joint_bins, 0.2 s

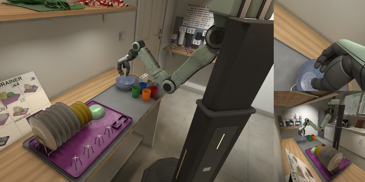R joints -41 23 107 -1 -99 -2, 505 392 153, -6 -9 -99, 74 67 -10, 26, tips 19 33 148, 31 78 150, 8 78 150, -13 49 79. Torso joints 696. Base. Camera -664 594 726, 83 -22 -52, -21 -97 9

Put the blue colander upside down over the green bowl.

143 134 118 141 130 117 55 128 128 128 128 128 128 128 128 128 128 127 129 128 128 128 128
